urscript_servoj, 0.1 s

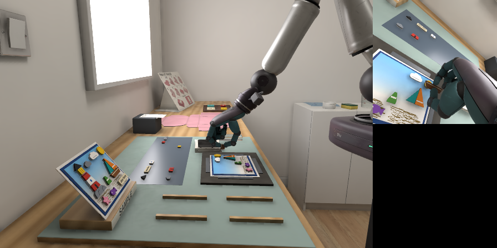R joints 39 27 16 127 6 -11 -16, 464 -151 871, 3 -1 -100, 95 -30 3, 1, tips 18 34 106, 19 57 108, 6 44 68, -10 41 61, -21 40 55. Torso joints 656. Base. Camera 703 597 1123, -16 -96 -22, -99 17 -2
servoj([0.6741, 0.4654, 0.2773, 2.2168, 0.1068, -0.1998, -0.2718])
rq_move(252)
set_thumb([0.018, 0.034, 0.106])
set_index([0.019, 0.057, 0.108])
set_middle([0.006, 0.044, 0.068])
set_ring([-0.010, 0.041, 0.061])
set_little([-0.021, 0.040, 0.055])
set_torso([0.656])
set_base([0.000, 0.000, 0.0000])

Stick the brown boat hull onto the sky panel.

servoj([0.6517, 0.4529, 0.2837, 2.3506, 0.1240, -0.3191, -0.2621])
rq_move(255)
set_thumb([0.018, 0.037, 0.105])
set_index([0.019, 0.054, 0.107])
set_ring([-0.010, 0.040, 0.061])
